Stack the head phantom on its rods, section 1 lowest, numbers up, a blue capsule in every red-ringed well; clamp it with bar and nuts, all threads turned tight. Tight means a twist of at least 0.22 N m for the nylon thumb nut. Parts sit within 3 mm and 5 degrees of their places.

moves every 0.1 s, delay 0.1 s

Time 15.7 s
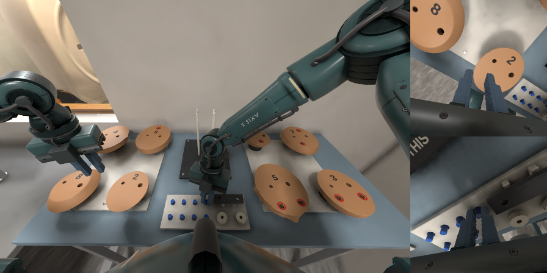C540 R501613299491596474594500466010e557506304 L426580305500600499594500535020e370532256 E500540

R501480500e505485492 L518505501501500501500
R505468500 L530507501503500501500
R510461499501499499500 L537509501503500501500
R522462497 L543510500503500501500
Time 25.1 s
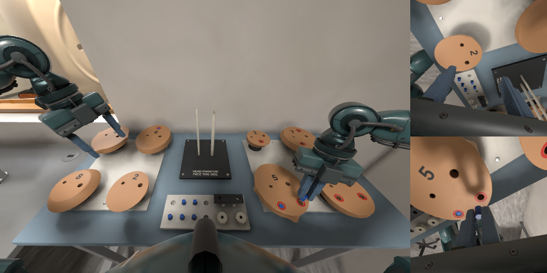C540 R567593295491596475594500466010e630530261 L435567317526597500548488587070e372529262 E500540

hold
hold
R500502501
R499505501
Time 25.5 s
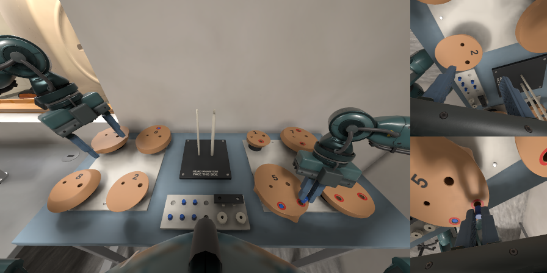C540 R568594295492596475594499466010e630530261 L435567317526597499548488587070e372529262 E500540

R499506500
R500507500
R500508500
R500508500500500500510
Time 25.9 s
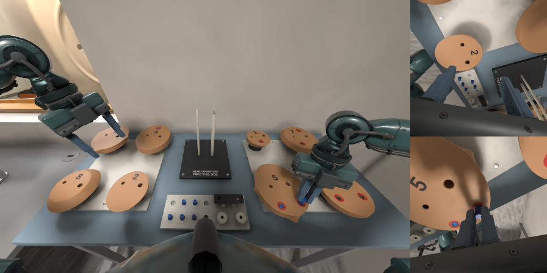C540 R568597295492596475594499467010e630531261 L435567317526597499548488587070e372529262 E500540

R500506500
hold
hold
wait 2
R500490500
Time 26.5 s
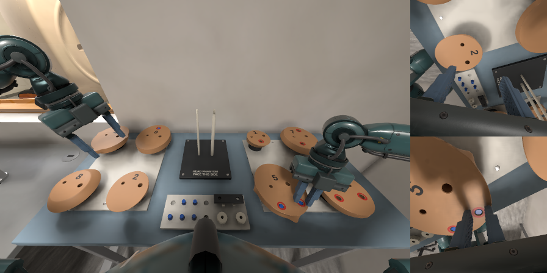C540 R568599295492596475594499467020e630531262 L435567318526597499548488587070e372529262 E500540

R497481501
R487481502501500500500
R475487502502500499500
R462494503504500499500
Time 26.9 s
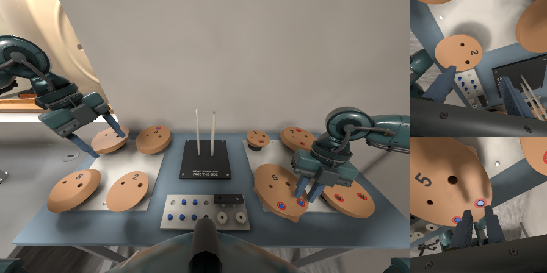C540 R566593295492597475594500466020e629529263 L435567318526597499548488587070e372529262 E500540

R453499504504500499500
R449500504504500498500e466478545
R447500504505500498500e461478544
R446500504506500499500e454482542
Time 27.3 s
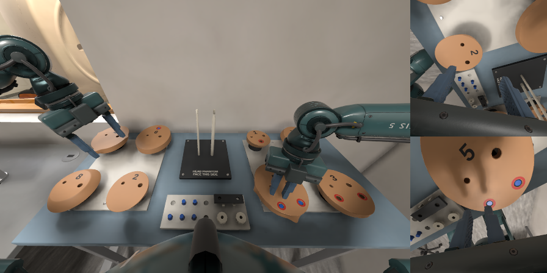C540 R543592296495598482594499467020e613519284 L435567317526597499548488587070e372528262 E500540

R447501505505500499500e452486538
R447501505505500499500e448487534
R447500505505500499500e446488528
R446500504505500499500
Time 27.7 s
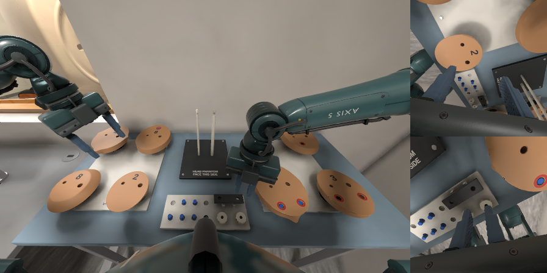C540 R523592298497599489594499467020e596514296 L435567317526597499548488587070e372529262 E500540

R447501504505500499500
R453506504505500499500
R461513504504500499500
R472520503503500500500
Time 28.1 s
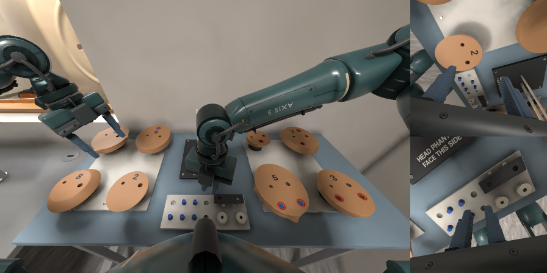C540 R498594299500600497594499467020e566513306 L435567318526597499548488587070e372528262 E500540

R484524502e479510506
R493524501e486509504
R497521501
R500512500
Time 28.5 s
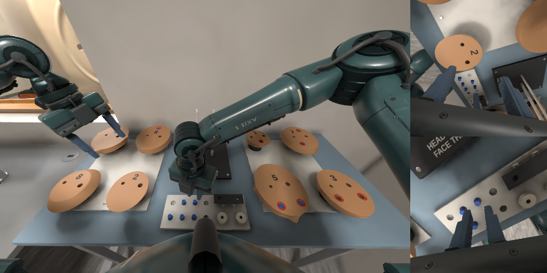C540 R492604300500600498594499467020e559517308 L435567318526597499548488587070e372529262 E500540

hold
hold
hold
R500507501
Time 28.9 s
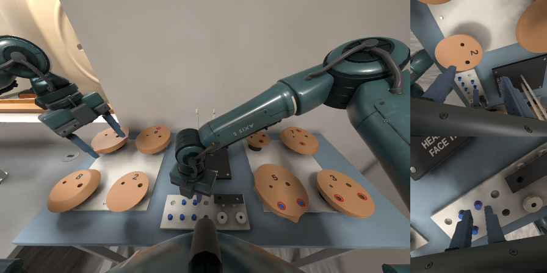C540 R492606299500600499594500467020e559518309 L435567318526597499548488587070e372529262 E500540

R500514501501501499500
R499516500
R499515500
R500510500
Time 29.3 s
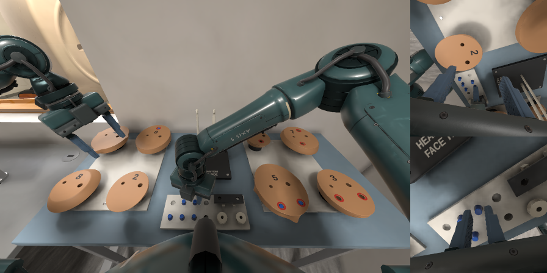C540 R492612300501600499594499466020e557521310 L435567318526597499548488587070e372529262 E500540

hold
hold
R500499500500500500480
hold
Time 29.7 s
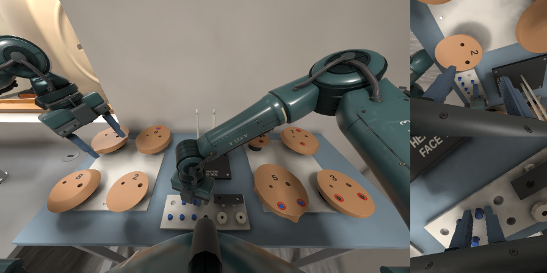C540 R492613300501600499594499466019e557522310 L435567318526597499548488587070e372529262 E500540

R500500500
hold
hold
hold
R500490500
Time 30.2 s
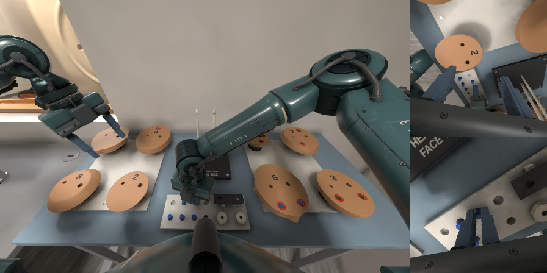C540 R492613300501600499594499466010e557522310 L435567318526597499548488587070e372529262 E500540

R501478500
R506465500
R513458500499499501500
R526463501
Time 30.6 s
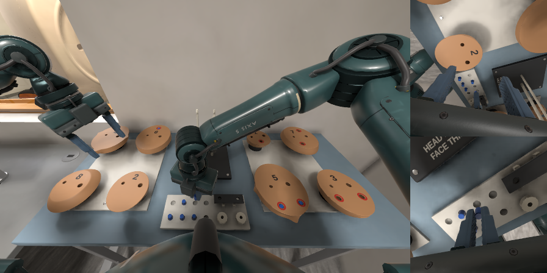C540 R494602300500600500594500466010e560517308 L435567318526597499548488587070e372529262 E500540

R539474502e544484486
R549485503e550490483
R552494503e552498481
R553498503e552503478
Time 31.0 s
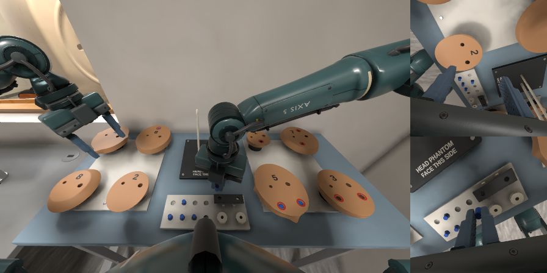C540 R514592301499600499594500467010e586510300 L435567318526597499548488587070e372529262 E500540

R554500503e552506474
R554500503e551508469
R555499502e549511464
R554499501e544514461
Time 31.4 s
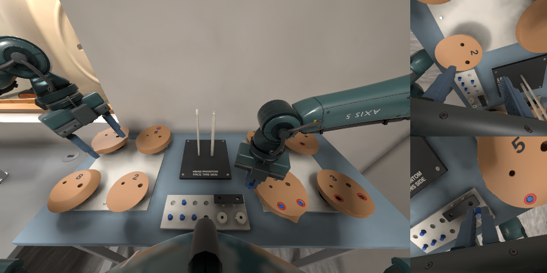C540 R538591303499600499594500467010e609514286 L435567317526597499548488587070e372529262 E500540

R554499501e542517457
R553499500e537520455
R554499499e533523452
R554499497e528529451
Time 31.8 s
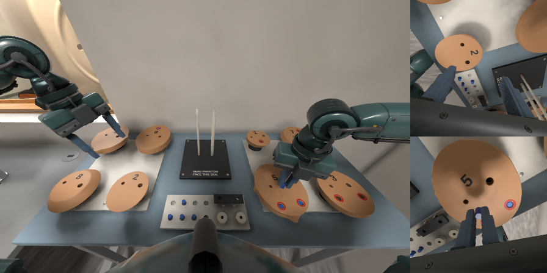C540 R562591303499600499594501467010e627523266 L435567317526597499548488587070e372529262 E500540

R554498496e524535450
R554498494
R554499493
R548501493
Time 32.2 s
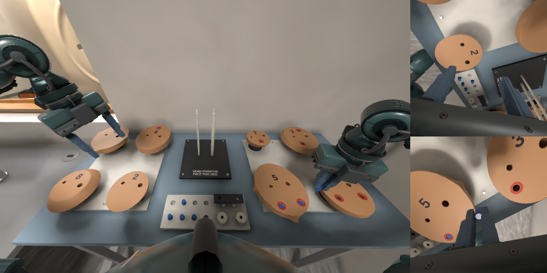C540 R582590301499600499594501467010e634535249 L435567318526597499548488587070e372529262 E500540

R540504494
R527509497
R514514499
R505510500
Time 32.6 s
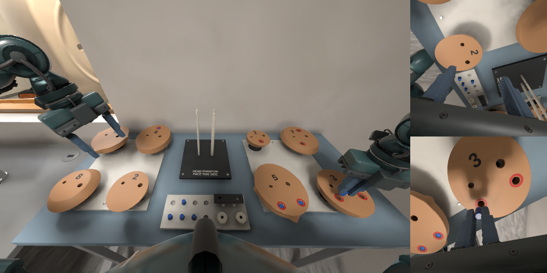C540 R597594299499600499594500467010e635545234 L435567318526597499548488587070e372529262 E500540

hold
hold
R499501500
R499503500
R499506500
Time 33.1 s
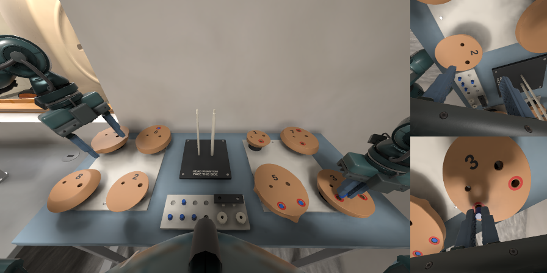C540 R597595299500600499594500467010e635545234 L435567317526597499548488587070e372529262 E500540

R500507500
R500510500
R500511500500500500510
R500507500
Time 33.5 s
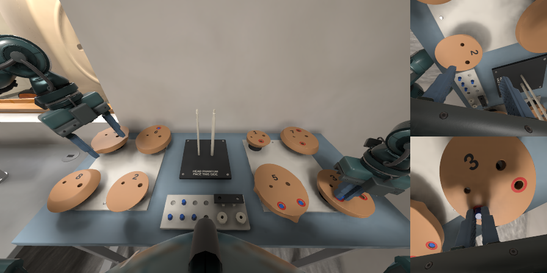C540 R597599299500600499594500467011e635545234 L435567318526597499548488587070e372528262 E500540

hold
hold
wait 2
R500490501
R498482501
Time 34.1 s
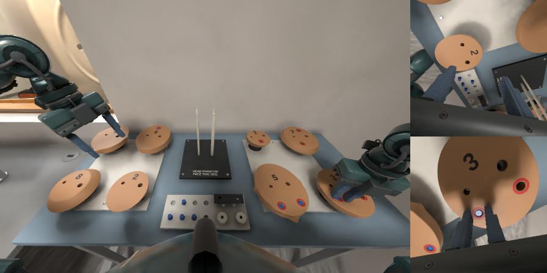C540 R597599299499600499594500467020e635545234 L435567318526597499548488587070e372529262 E500540

R489482502
R478486503
R465492504
R455497506
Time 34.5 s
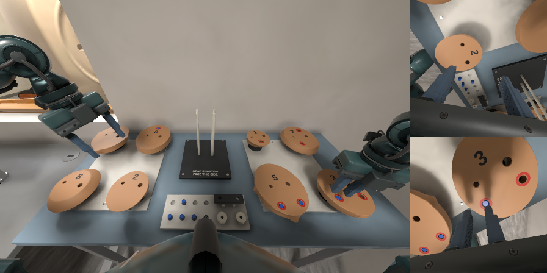C540 R592593300500600499594500467020e635543238 L435567318526597499548488587070e372528262 E500540

R451500506e492472543
R449501505
R448500504
R448500503
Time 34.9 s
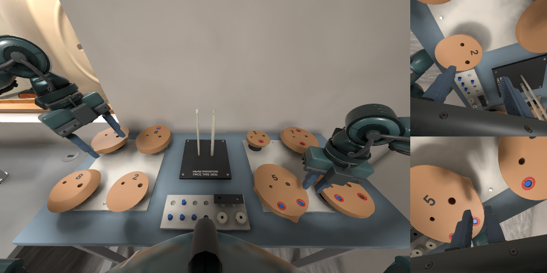C540 R569592302500600499594499467020e629528263 L435567318526597499548488587070e372529262 E500540

R448500501e471476548
R448500499
R447500497
R448500495
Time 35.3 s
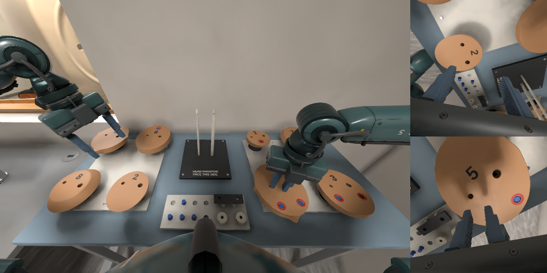C540 R546592301501600498594499467020e614519283 L435567317526597499548488587070e372529262 E500540

R448500492e454484537
R449500490e451486533
R449499490501500500500
R450499488
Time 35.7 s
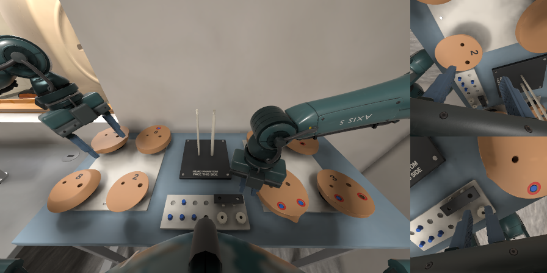C540 R523592297501600499594499467020e592514299 L435567318526597499548488587070e372529262 E500540

R450500488
R451501488
R456507489e451499511
R464514491
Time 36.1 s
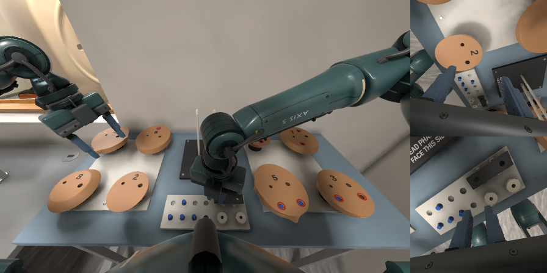C540 R502593291501600499594499467020e569513306 L435568317526597499548488587070e372529262 E500540

R475520494
R486524497
R494523499
R498520500
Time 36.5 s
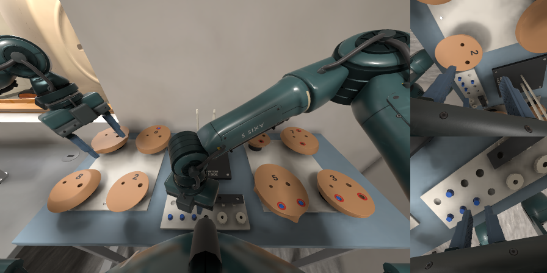C540 R492602289501600499594499467020e558518309 L435567318526597499548488587070e372529262 E500540

R500512500
hold
hold
hold
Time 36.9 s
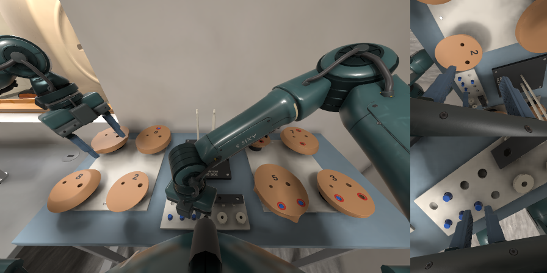C540 R492606289500600499594499467020e557519309 L435567318526597499548488587070e372529262 E500540

R499506500
R499514500
R500517500
R500515500
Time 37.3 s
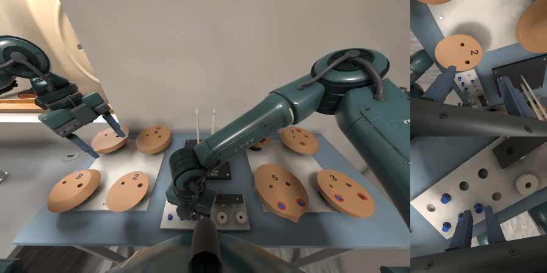C540 R492611289501600499594499467020e556522310 L435567317526597499548488587070e372529262 E500540

R499508500
hold
hold
R501500499499500500480
hold
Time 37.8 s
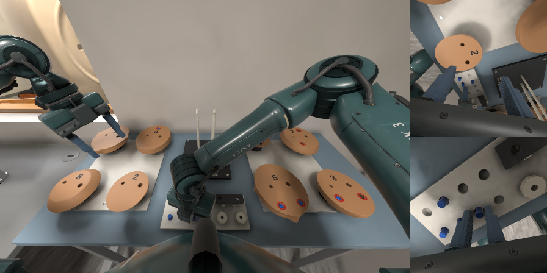C540 R492613289500600499594499467020e556524310 L435567318526597499548488587070e372529262 E500540

R500500500
hold
hold
hold
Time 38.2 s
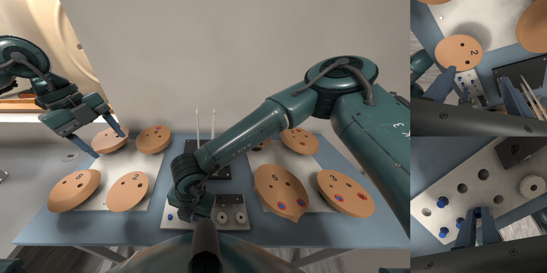C540 R492613288500600498594499467010e556524310 L435567318526597499548488587070e372529262 E500540

R500491500
R501479500
R505467502501500500500
R512460503e521474491
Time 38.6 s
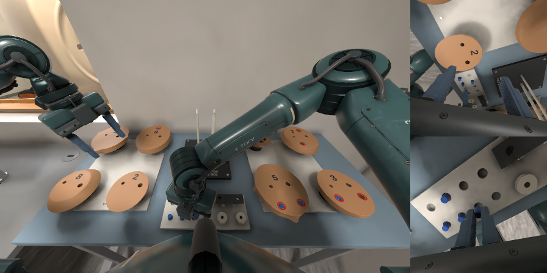C540 R493605289500600499594499467010e559519309 L435567318526597499548488587070e372529262 E500540

R525463506
R537472509
R545484511
R549494512
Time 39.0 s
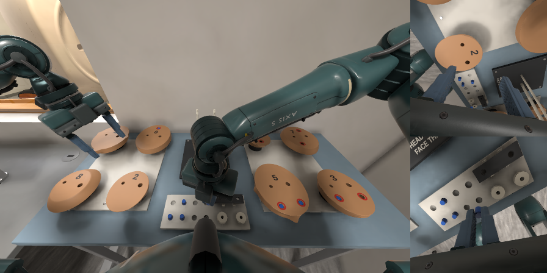C540 R504592292500600499594500467010e572512305 L435567317526597499548488587070e372529262 E500540

R551499512e554503479
R550500512e551504475
R550499512e550507471
R551499511e548510467
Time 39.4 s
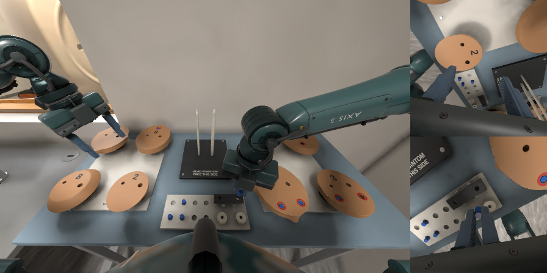C540 R530591298500600499594500467010e602515293 L435567318526597499548488587070e372529262 E500540

R551499510e546513463
R552499508e543515459
R552499506e539516456
R552499504
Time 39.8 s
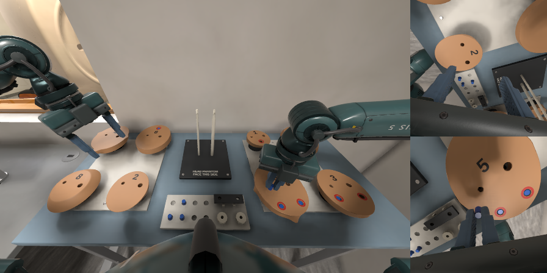C540 R552591302499600499594500467010e621522275 L435567317526597499548488587070e372529262 E500540

R552499503
R552499501
R552500499
R553499498
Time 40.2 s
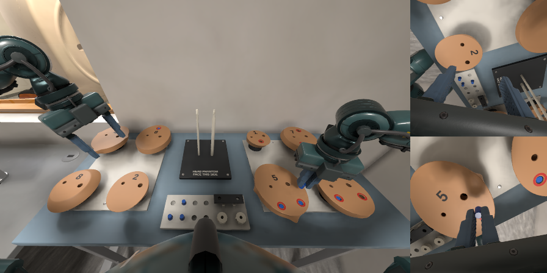C540 R575591303499600499594500467010e633533254 L435567318526597499548488587070e372529262 E500540

R554499497
R553499496
R553498496
R552499497
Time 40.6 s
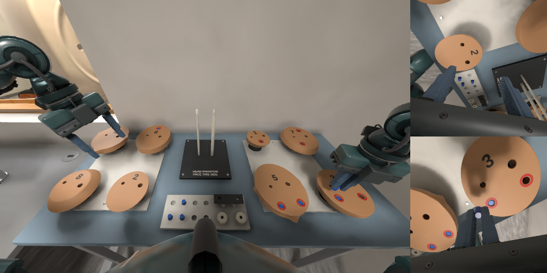C540 R595590302499600499594500467010e635541240 L435567318526597499548488587070e372529262 E500540

R546501497e498517480
R539503498
R525509499
R512514499
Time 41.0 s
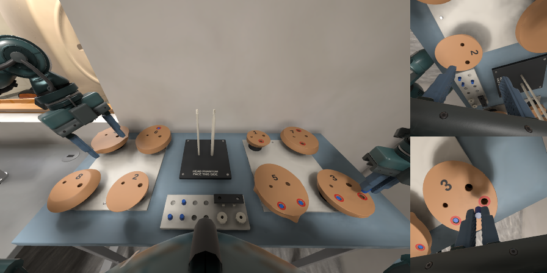C540 R614591301499600500594500467010e635549230 L435567318526597499548488587070e372529262 E500540

R505510500
hold
hold
hold
R498501500
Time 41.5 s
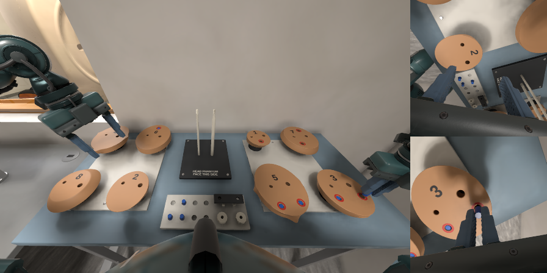C540 R616594300500600499594500467010e635549228 L435567318526597499548488587070e372529262 E500540

R498503500
R499505500
R500507500
R500510500
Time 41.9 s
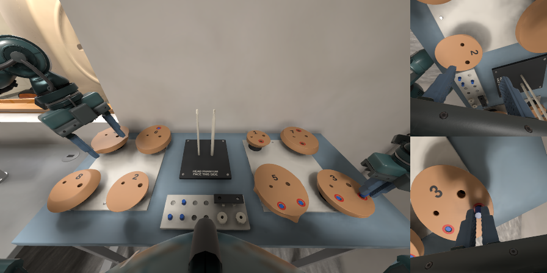C540 R615596300500600500594500467010e635549228 L435567318526597499548488587070e372529262 E500540

R500511500500500500510
R499511500
hold
hold
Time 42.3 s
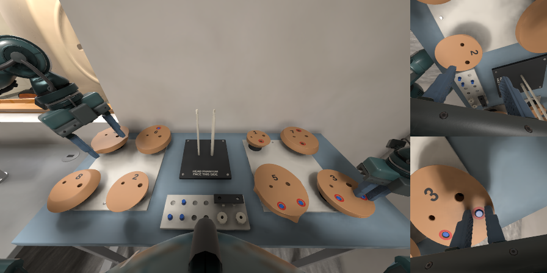C540 R615600300500600499594499467020e635549228 L435567317526597499548488587070e372529262 E500540

hold
hold
R500490501
R498481501
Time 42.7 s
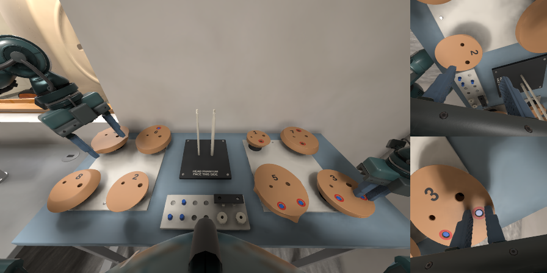C540 R615599300500600499594500467020e635549228 L435567317526597499548488587070e372529262 E500540

R489481501
R478486502
R465493504
R454498505
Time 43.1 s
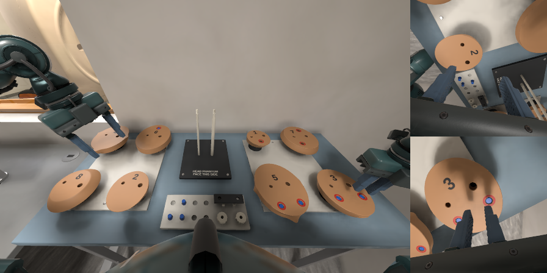C540 R606592301500600500594499467020e635546233 L435567318526597499548488587070e372529262 E500540

R449500504
R447500504
R447500505e494475540
R448500505e490470543
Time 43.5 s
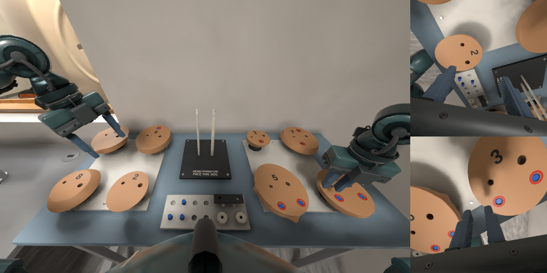C540 R583592303501600499594499467020e634537248 L435567318526597499548488587070e372528262 E500540

R447499504
R447500503
R447500503
R447500502
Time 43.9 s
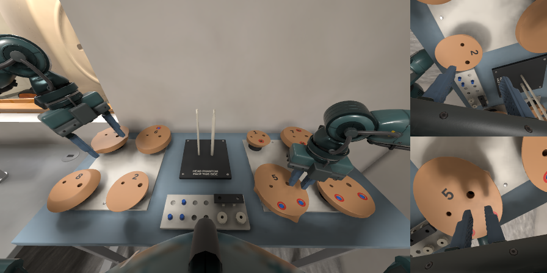C540 R560592304501600499594499467020e625524269 L435567318526597499548488587070e372528262 E500540

R447500501e465480546
R447500500e462481543
R447500500e457484541
R447499499e454488537
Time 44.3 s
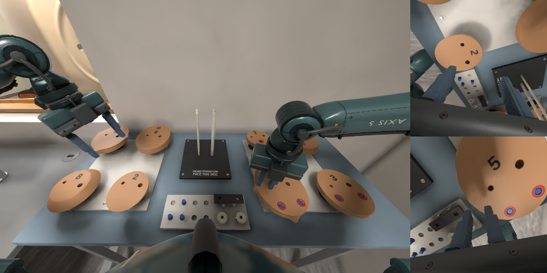C540 R537592303501600499594499467020e607516289 L435567318526597499548488587070e372529262 E500540

R447500499e452491533
R447500498e451494528
R446500498e449495524
R448500498e450497519
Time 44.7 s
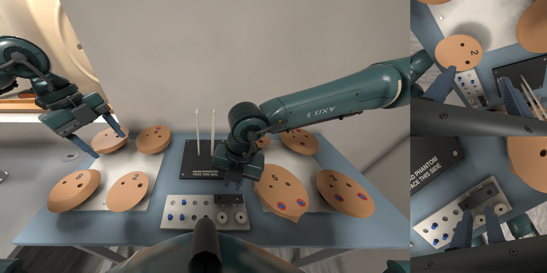C540 R513592302501600499594499467020e584513302 L435567317526597499548488587070e372529262 E500540

R448500497e450499515
R449501497e451502512
R454506498e455506509
R461513499e461509506
